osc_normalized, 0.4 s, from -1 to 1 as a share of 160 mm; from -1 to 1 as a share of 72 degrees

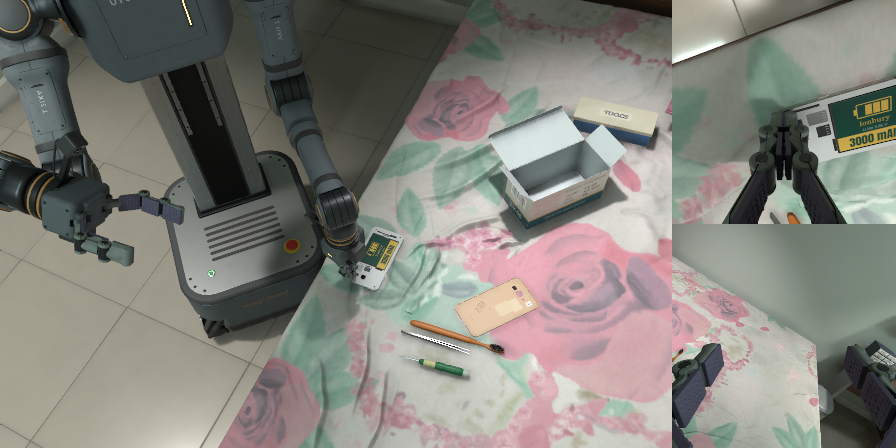R 634 -60 560, 63 76 -13, 71 -50 50, 106. L 463 201 30, 0 0 -100, -47 88 0, 0. Camera 1153 73 1204, -57 10 -82, 32 94 -11

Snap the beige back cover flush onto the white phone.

[0.000, 0.000, 0.000, 0.000, 0.000, 0.000, -1.00, -0.001, 0.001, 0.001, -0.003, -0.007, 0.716, 0.98]
